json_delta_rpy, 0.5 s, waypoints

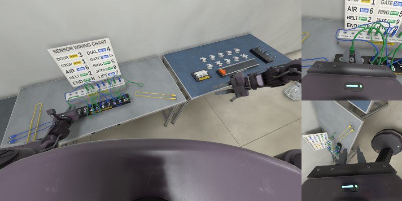R 448 -366 250, 22 65 -73, -54 -54 -64, 28. L 408 520 107, 85 31 -43, 34 -94 -1, 13. Base. Head 0 60. Camera 121 1 707, 49 0 -87, 0 -100 0

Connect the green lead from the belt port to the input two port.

{"right": {"position": {"x": -0.6, "y": -0.2, "z": 0.2}, "rotation": {"roll": 0.1, "pitch": 0.0, "yaw": 0.0}}, "left": {"position": {"x": 2.0, "y": -5.0, "z": -21.9}, "rotation": {"roll": 0.1, "pitch": -0.1, "yaw": 0.1}, "grip": 0.00}, "base": {"forward": 0.0, "left": -0.1, "turn_left": 0.0}, "head": {"pan": -0.1, "tilt": 0.0}}
